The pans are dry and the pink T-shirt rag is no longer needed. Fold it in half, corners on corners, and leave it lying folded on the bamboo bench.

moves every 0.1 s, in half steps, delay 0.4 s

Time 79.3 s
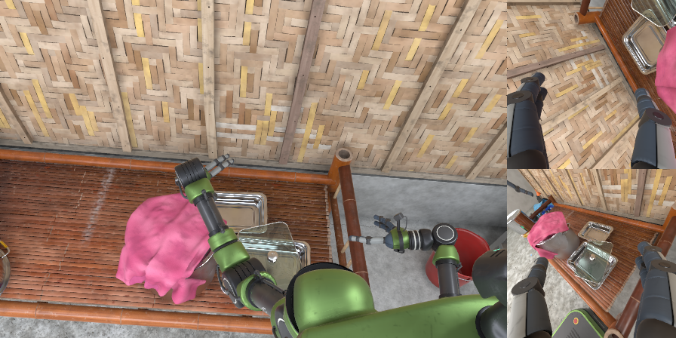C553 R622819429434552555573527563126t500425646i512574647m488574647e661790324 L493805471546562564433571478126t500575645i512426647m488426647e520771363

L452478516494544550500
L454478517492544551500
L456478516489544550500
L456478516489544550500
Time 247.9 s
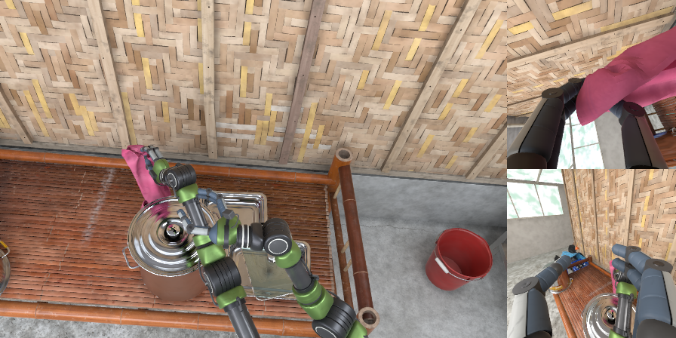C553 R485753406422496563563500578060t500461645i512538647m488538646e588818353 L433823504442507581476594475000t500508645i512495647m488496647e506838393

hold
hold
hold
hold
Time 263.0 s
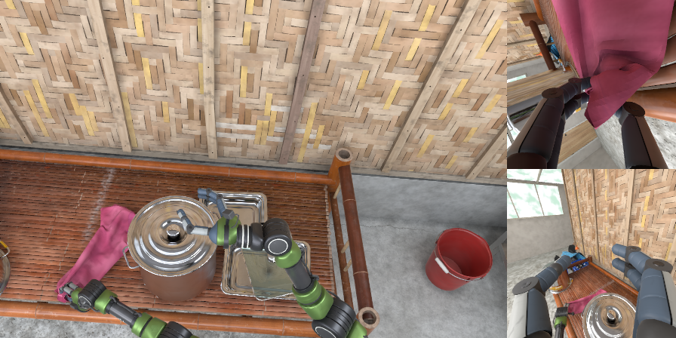C553 R485753406422496563563499578060t500461645i512538647m488538646e588819353 L355933412424548544525584452000t500507645i512495647m488496647e469885354

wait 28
L507474517504502502500
L510450538507504505500
L512428558508506507500
L514418566508506507500
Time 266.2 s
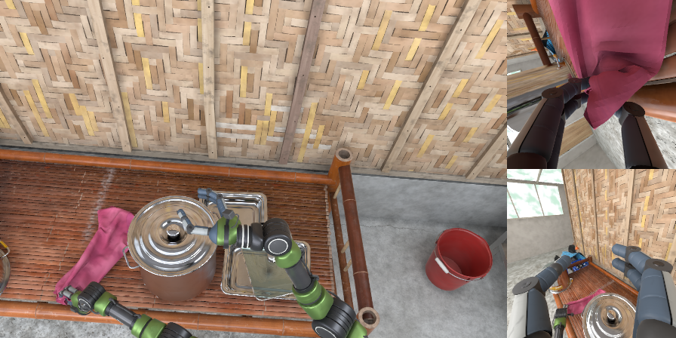C553 R485753406422496563563499578060t500461645i512538647m488538646e588819353 L355934411424549543527584453000t500507645i512495647m488496647e469884354

L515412567508506507500
L518410564508506507500
L519410561509506508500
L522410559511506507500
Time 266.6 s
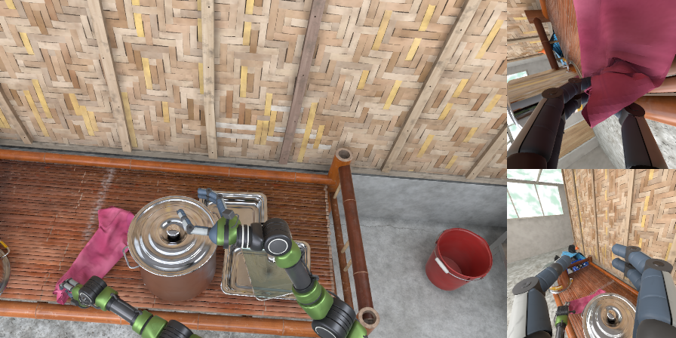C553 R485753406422496563563500578060t500461645i512538647m488538646e588819353 L356925420424544547523587456000t500507645i512495647m488496647e470881357

L521406557511504507500
L523406556511504507500
L525406555509504508500
L526408554509506508500
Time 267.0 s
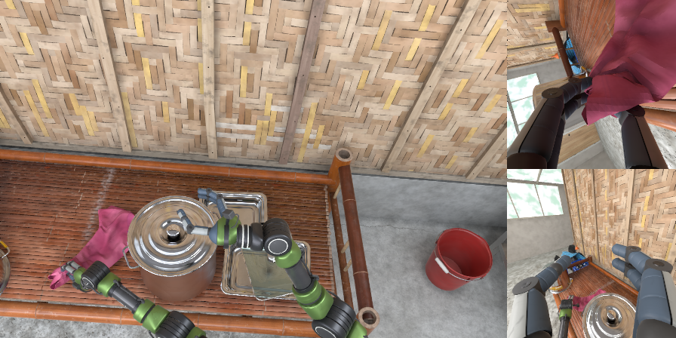C553 R485753406422496563563500578060t500461645i512538647m488538646e588819353 L359910431424538552518590459000t500507645i512495647m488496647e471875362

L528406553511506507500
L529406550511504507500
L531406551511504507500
L534408552511506507500
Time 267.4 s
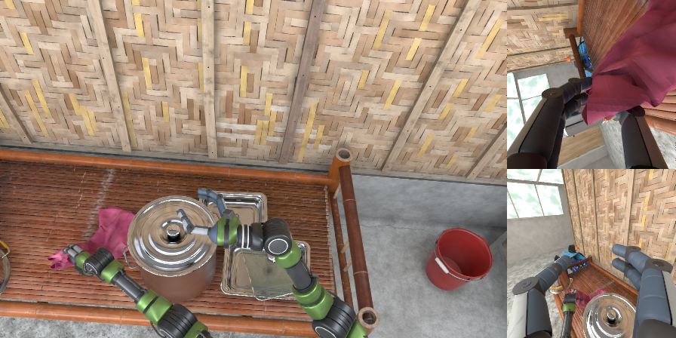C553 R485753406422496563563500578060t500461645i512538647m488538646e588819353 L362894442424532556512593464000t500507645i512495647m488496647e473869366

L537410553511506507500
L542412554511506507500
L545416555509506508500
L551420556509508508500
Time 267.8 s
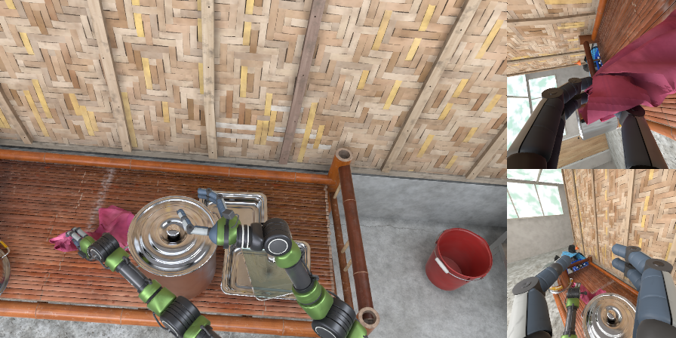C553 R485753406422496563563500578060t500461645i512538647m488538646e588819353 L367878451424525560507595470000t500507645i512495647m488496647e475863370

L554424559508508509500
L557426560508508509500
L560428560508508509500
L564432560508508507500
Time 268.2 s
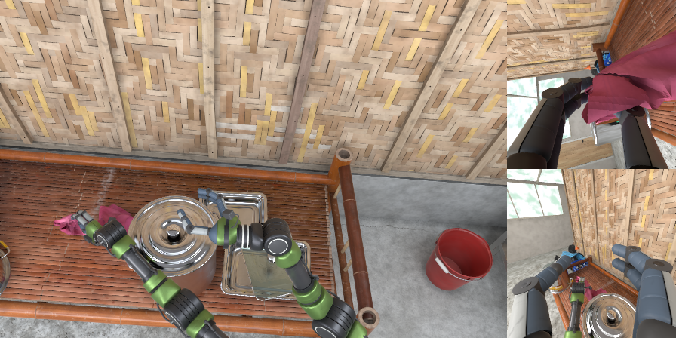C553 R485753406422496563563500578060t500461645i512538647m488538646e588819353 L375862463426517565501597476000t500507645i512495647m488496647e478857374

L568438558508508507500
L570440559507508505500
L574442557506510506500
L577442558506510506500
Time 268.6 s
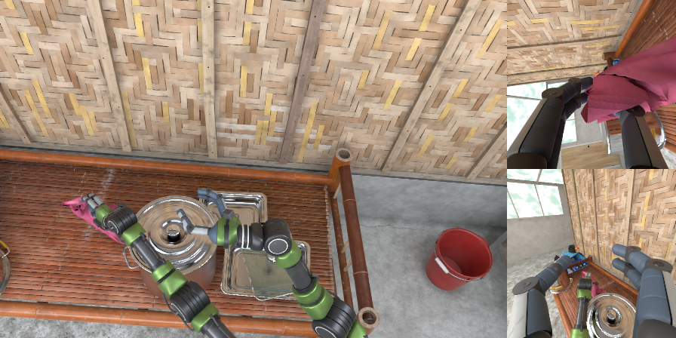C553 R485753406422496563563500578060t500461645i512538647m488538646e588819353 L385850474428511569496598480000t500507645i512495647m488496647e483852378

L578446557507510508500
L580448556507510508500
L583450556507510505500
L584452554507510505500
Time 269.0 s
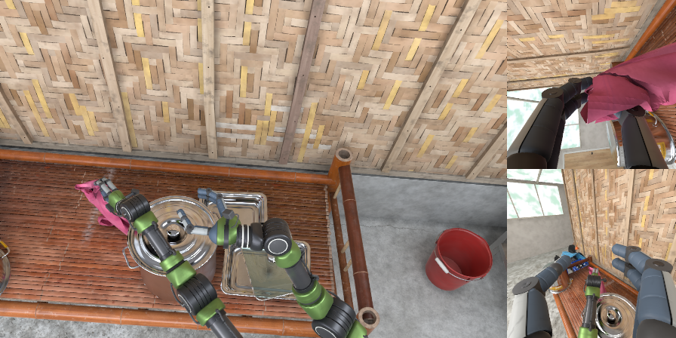C553 R485753406422496563563500578060t500461645i512538647m488538646e588819353 L397841485432506573491598484000t500507645i512495647m488496647e488848383

L586454554507510505500
L587458552505510504500
L589460551505510504500
L591460547505510504500
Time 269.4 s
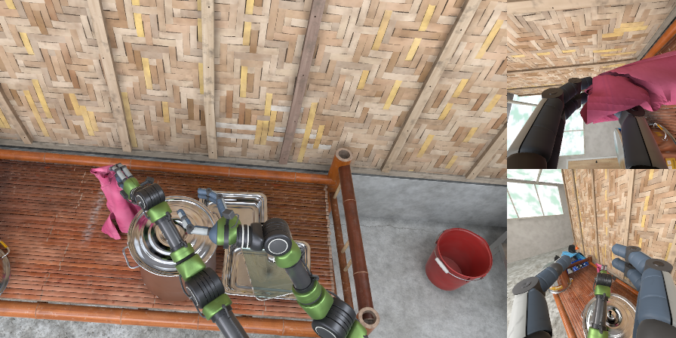C553 R485753406422496563563500578060t500461645i512538647m488538646e588819353 L409833494436501577488599488000t500507645i512495647m488496647e495845387

L593464546506510503500
L593464546506510503500
L595466545506512503500
L594468543506512506500
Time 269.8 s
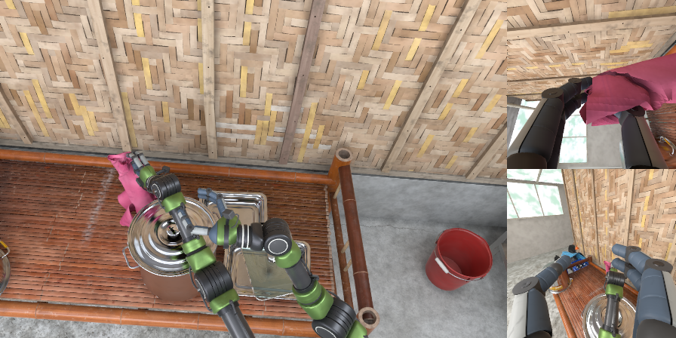C553 R485753406422496563563500578060t500461645i512538647m488538646e588819353 L424827504440497580485598492000t500507645i512495647m488496647e502842391

L583474536505510504500
L569480528505508504500
L543486515
L522494506
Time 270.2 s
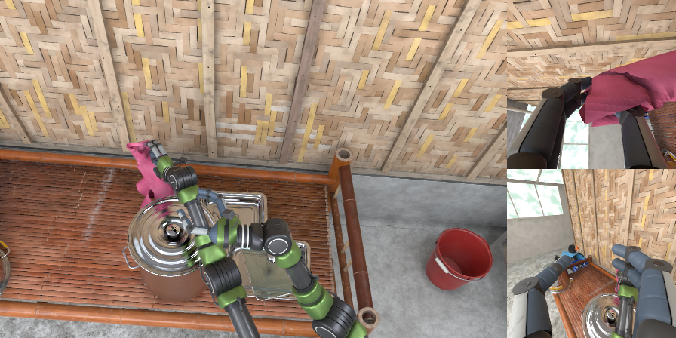C553 R485753406422496563563500578060t500461645i512538647m488538646e588818353 L440821513446493584482598496000t500507645i512495647m488496647e508840395

hold
hold
hold
hold
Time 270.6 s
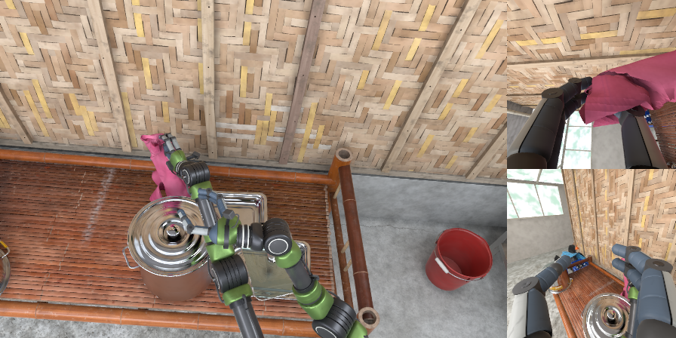C553 R485753406422496563563500578060t500461645i512538647m488538646e588818353 L449819517449491585480598498000t500507645i512495647m488496647e512840396

L503496494
hold
hold
hold
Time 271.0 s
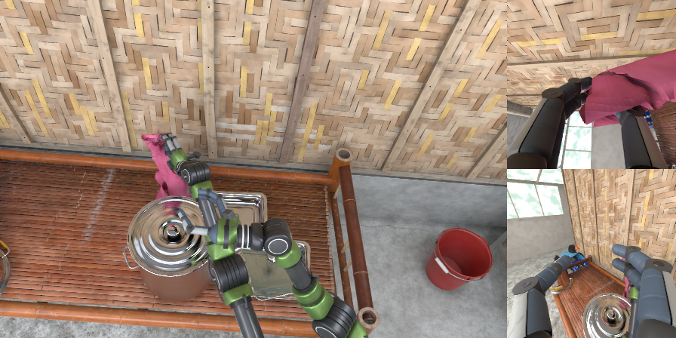C553 R485753406422496563563500578060t500461645i512538647m488538646e588818353 L449819517449491585480598499000t500507645i512495647m488496647e513839396

L502498496
hold
hold
hold
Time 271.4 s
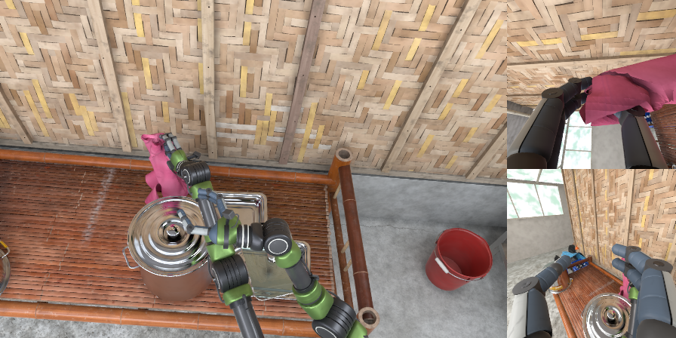C553 R485753406422496563563500578060t500461645i512538647m488538646e588818353 L449819517449491585480598499000t500507645i512495647m488496647e512840396

hold
hold
hold
hold
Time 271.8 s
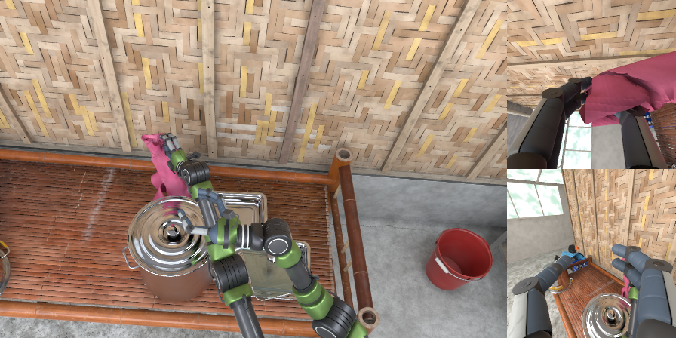C553 R485753406422496563563500578060t500461645i512538647m488538646e588818353 L449819517449491585480598499000t500507645i512495647m488496647e512840396

hold
hold
hold
hold
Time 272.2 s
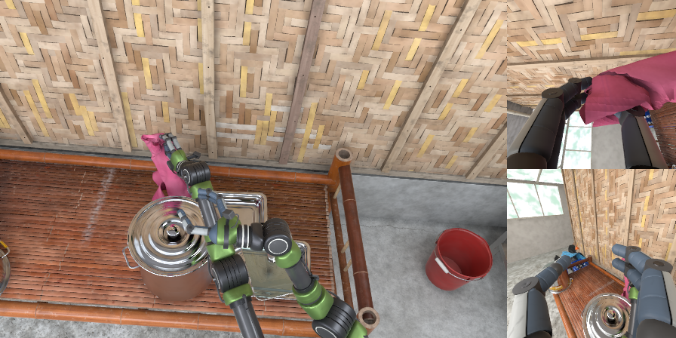C553 R485753406422496563563500578060t500461645i512538647m488538646e588818353 L449819517449491585480598499000t500507645i512495647m488496647e512839396

hold
hold
hold
hold
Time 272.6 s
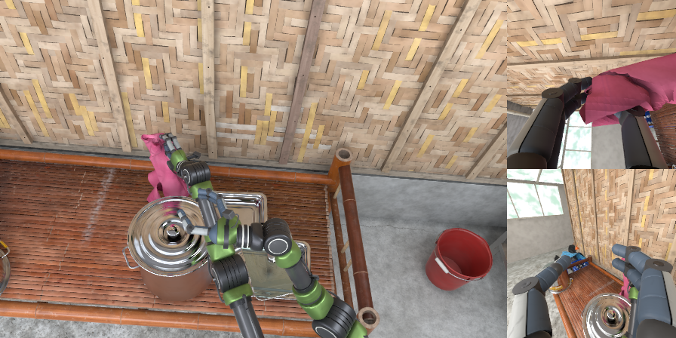C553 R485753406422496563563500578060t500461645i512538647m488538646e588818353 L449819517449491585480598499000t500507645i512495647m488496647e512839396

hold
hold
hold
hold
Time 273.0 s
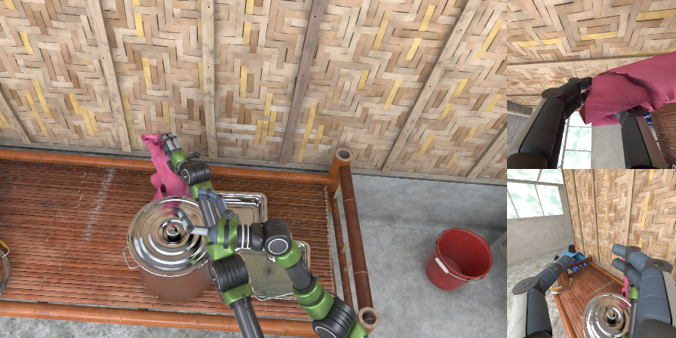C553 R485753406422496563563500578060t500461645i512538647m488538646e588818353 L449819517449491585480598499000t500507645i512495647m488496647e512839396

hold
hold
hold
hold
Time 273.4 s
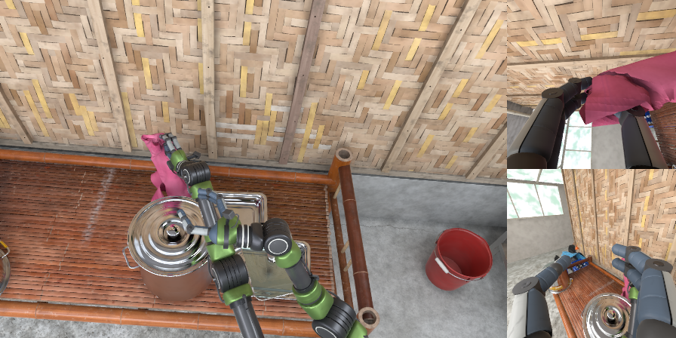C553 R485753406422496563563500578060t500461645i512538647m488538646e588818353 L449819517449491585480598499000t500507645i512495647m488496647e512839396

hold
hold
hold
hold
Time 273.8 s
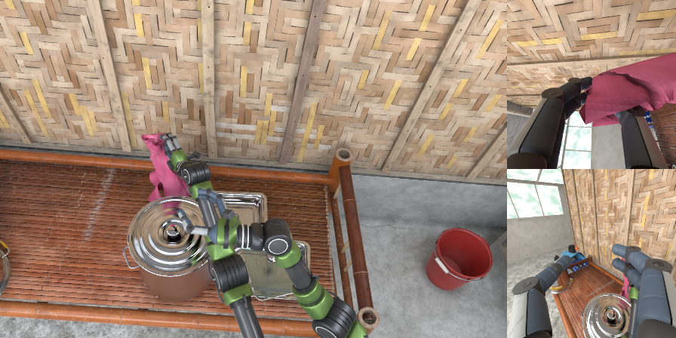C553 R485753406422496563563500578060t500461645i512538647m488538646e588818353 L449819517449491585480598499000t500507645i512495647m488496647e512839396

hold
hold
hold
hold
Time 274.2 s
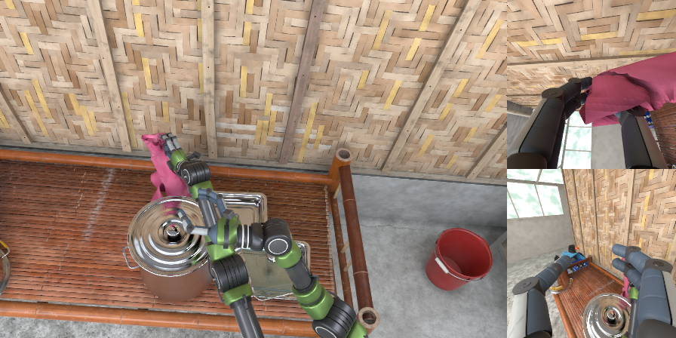C553 R485753406422496563563500578060t500461645i512538647m488538646e588818353 L449819517449491585480598499000t500507645i512495647m488496647e512839396

hold
hold
hold
hold
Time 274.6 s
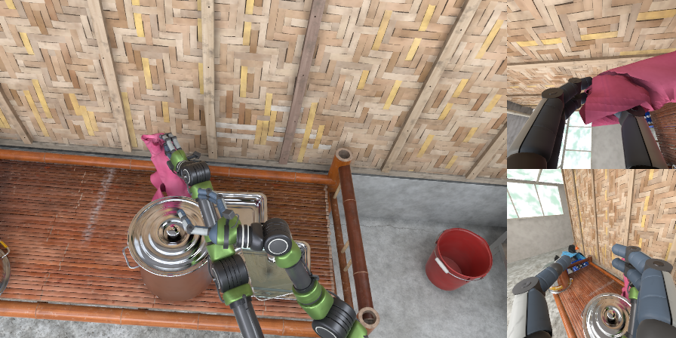C553 R485753406422496563563500578060t500461645i512538647m488538646e588818353 L449819517449491585480598499000t500507645i512495647m488496647e512839396

hold
hold
hold
hold
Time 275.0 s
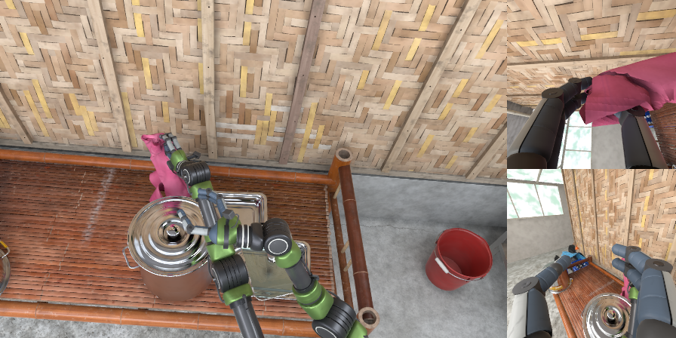C553 R485753406422496563563500578060t500461645i512538647m488538646e588818353 L449819517449491585480598499000t500507645i512495647m488496647e512839396

hold
hold
hold
hold
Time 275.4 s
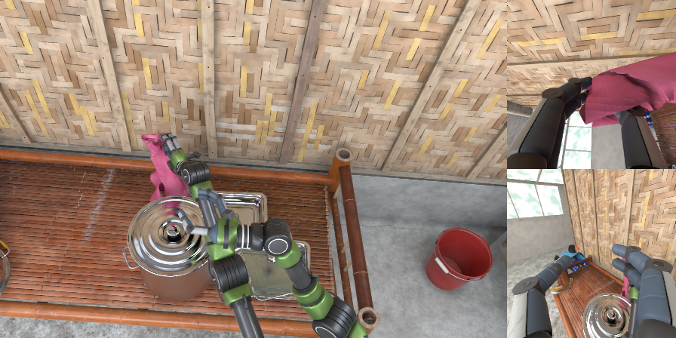C553 R485753406422496563563500578060t500461645i512538647m488538646e588818353 L449819517449491585480598499000t500507645i512495647m488496647e512839396

hold
hold
hold
hold
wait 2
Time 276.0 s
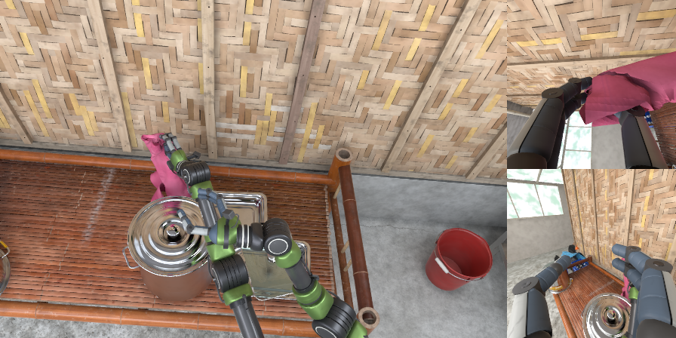C553 R485753406422496563563500578060t500461645i512538647m488538646e588818353 L449819517449491585480598499000t500507645i512495647m488496647e512839396

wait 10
R502494496 L504494495
R502488496e503488501 L504486495e501480497
R504480495e501480502 L504478495e501472497
R504470495e499474503 L501468495e500464500
R502462496e499464503 L501462495e500460500
R502454496e501454502 L501452495e500452500
R502448496e504444500 L504444495e501438497
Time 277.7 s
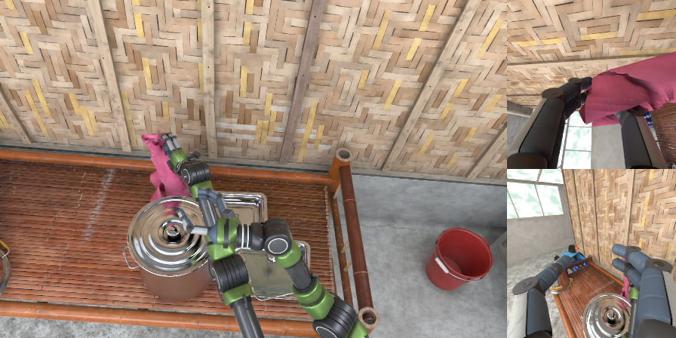C553 R484752406422496563563500578060t500461645i512538647m488538646e588817353 L449818517449491585480598498000t500507645i512495647m488496647e513837396

R502440496e510430497 L504438495e503418494
R505436497e511426496 L504434495e504410491
R504440495e506436499 L503442494e501428495
R505446497e503446501 L503446494500500500500e500446500
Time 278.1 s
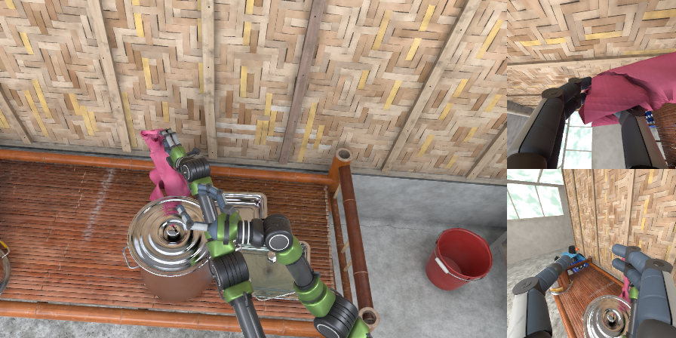C553 R484745406422496563563500578060t500461645i512538647m488538646e588809353 L449811517449491585480598498000t500507645i512495647m488496647e513830396

R501450497e503446501 L503448494e500446500
R502450499e501448502 L501450495e500452500
R504448495e501448502 L503446494e500450500
R504446495e503446501 L503446494e500446500
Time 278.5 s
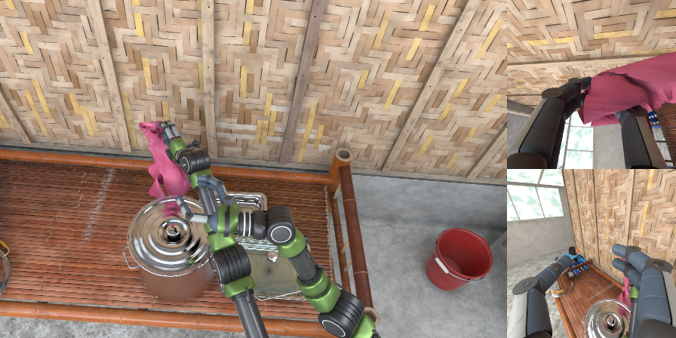C553 R485734406422496563563500578060t500461645i512538647m488538646e589798352 L449801517449491585480598499000t500507645i512495647m488496647e513817395

R504446495e503442501 L504444495e501438497
R504446495e503444501 L504444495e500444500
R504446495e503444501 L505444493e502442499
R502450496e501450502 L505448493e499458503
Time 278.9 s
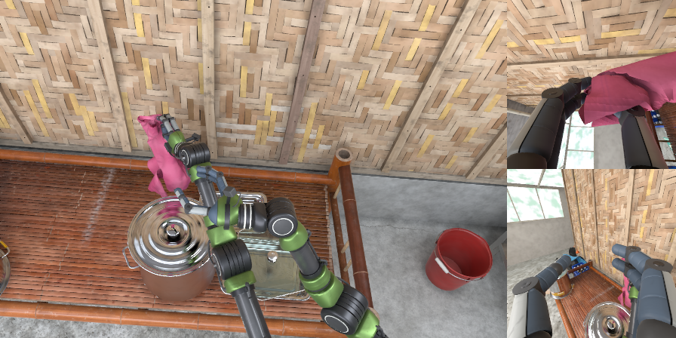C553 R484725406422496563563500578060t500461645i512538647m488538646e589789352 L449791517449491585481598498000t500507645i512495647m488496647e513808395

R502448496e503446501 L503446494e500448500
R504448495e501448502 L503448494e498454501
R504448495e501448502 L503446494e500448500
R504450495e501450502 L503448494e498454501
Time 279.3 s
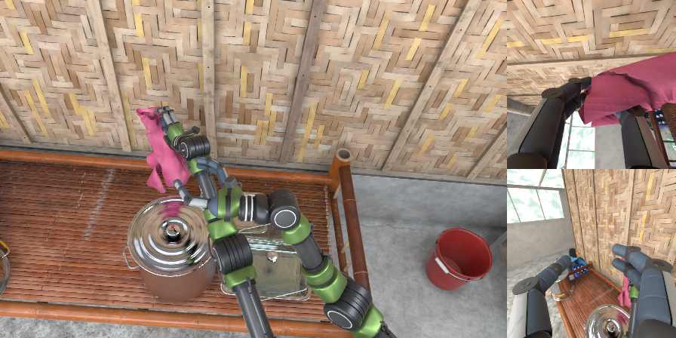C553 R484716406422496563563500578060t500461645i512538647m488538646e589780352 L449782517448491585481598498000t500507645i512495647m488496647e513798395

R503448498e503444501 L503446494e502442499
R505446497e503444501 L504446495e500446500
R505444497e503442501 L505444493e502442499
R504446495e503444501 L505444493e500446500
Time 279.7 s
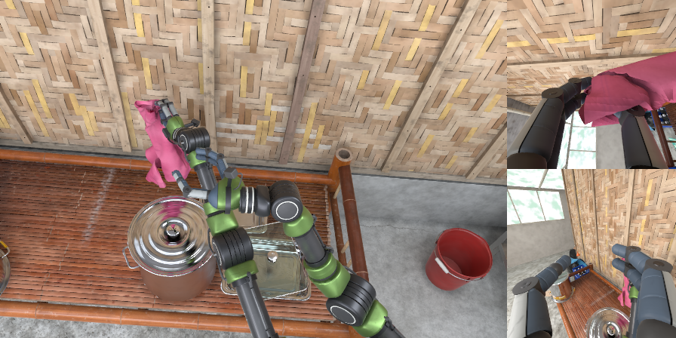C553 R484708406422496563563500578060t500461645i512538647m488538646e589771352 L449774517449491585481598498000t500507645i512495647m488496647e513790395

R504450495e501448502 L505448493e498454501
R504452495e501452502 L503450494e498456501
R504450495e503448501 L503448494e500448500
R502446496e504442500 L503446494e501440497
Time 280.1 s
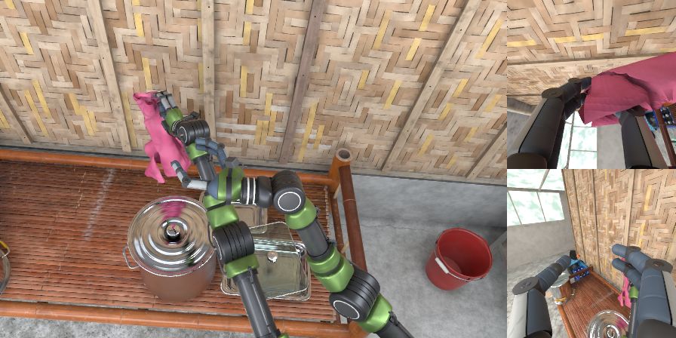C553 R484698406422496563563500578060t500461645i512538647m488538646e589762352 L449764518449491585481598498000t500507645i512495647m488496647e513780395

R504444495e503442501 L505444493e500444500
R504446495e501446502 L505446493e498452501
R504448495e501448502 L505446493e498452501
R504448495e503444501 L503446494e500444500
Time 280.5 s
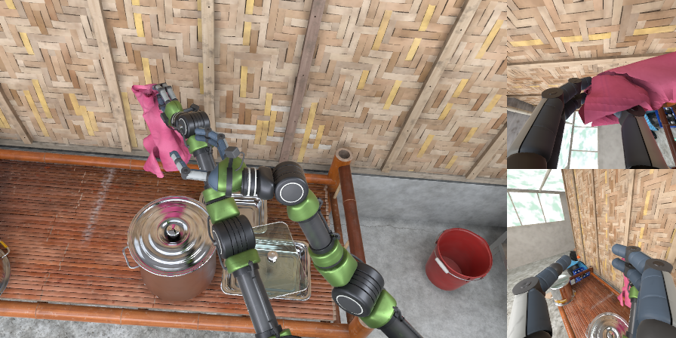C553 R484689407422496563563500578060t500461645i512538647m488538646e589753352 L448755518449491585481598498000t500507645i512495647m488496647e513771395

R504450495e501448502 L505448493e500452500
R506450494e501450502 L505448493e498454501
R504448495e503446501 L505448493e500450500
R504448495e503446501 L505448493e500448500
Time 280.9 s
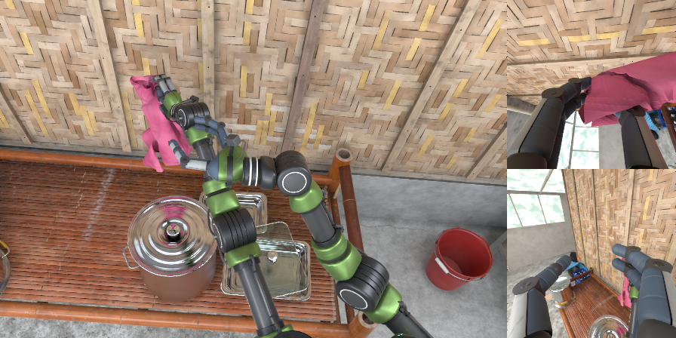C553 R484680407422496563563500578060t500461645i512538647m488538646e589744352 L449746518449491585481598498000t500507645i512495647m488496647e513763395

R504448495e503446501 L505448493e500446500
R504454495e499456503 L505452493e499462503
R504460495e495466507 L505458493e497480506
R504468495e493476508 L503468494e497488506
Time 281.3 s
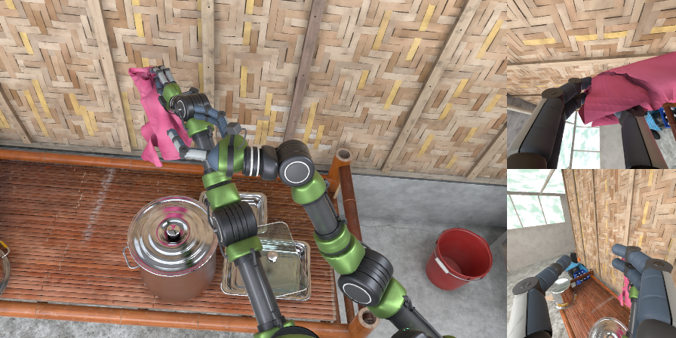C553 R484672406422496563563499578060t500461645i512538647m488538646e589736352 L449739518449491585481598498000t500507645i512495647m488496647e513754395

R505478497e496482505 L503478494e498490504
R505488497e501486502 L503486494e498488501
Re503490501 Le500492500
hold
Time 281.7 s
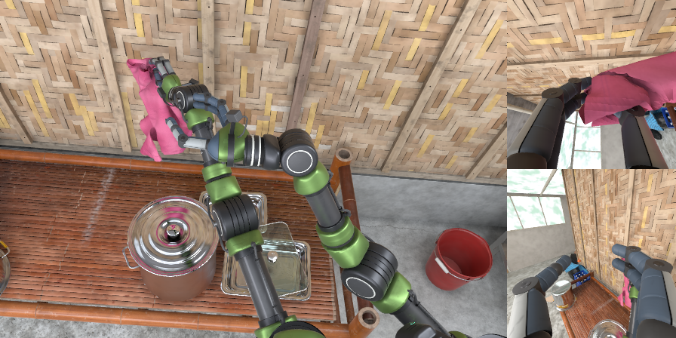C553 R484665406422496563563499578060t500461645i512538647m488538646e588730353 L449731518449491585481598498000t500507645i512495647m488496647e513750396

hold
hold
hold
hold
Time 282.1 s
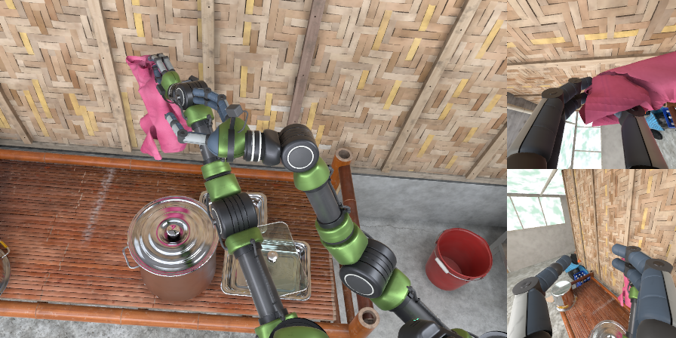C553 R484663407422497563563500578060t500461645i512538647m488538646e587729353 L449729518449491585481598498000t500507645i512495647m488496647e513749396

R508498498500498500500 L505496493
R533506509498494497500 L513496490497500499500
R561516523497488490500 L521498488495502499500
R592528535497484486500 L530496488492504498500
R612536542497482483500 L535498489489504497500
R620540540500482484500 L539494487489504497500
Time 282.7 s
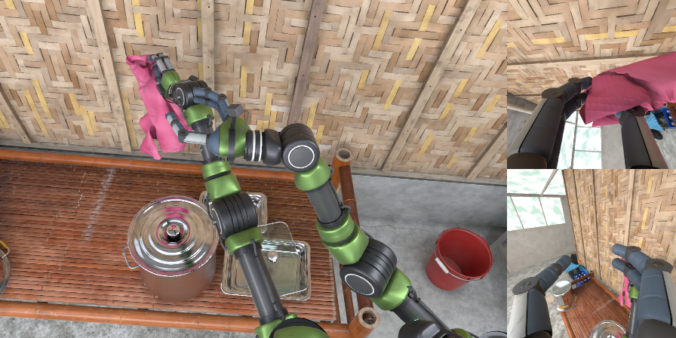C553 R487663407421498561561499579060t500461645i512538647m488538646e588729354 L449729517449492585481598498000t500507645i512495647m488496647e513750396

R622544536504482484500 L539492484488504495500
R622548532506484483500 L538490483491506496500
R619552531507486484500 L539490484491506496500
R617556532510488485500 L542492485491508496500
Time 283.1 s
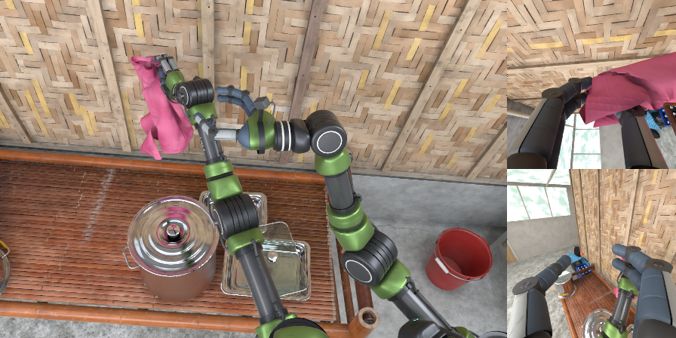C553 R502669414416505554554496584060t500461645i512538647m488538646e593737366 L454729516450498587482598493000t500507645i512495647m488496647e514752397

R616560533511490487500 L545490486491508496500
R614564534511492487500 L547490485492508498500
R611566533510492490500 L548488484492508498500
R609570534511494491500 L548490484494508497500
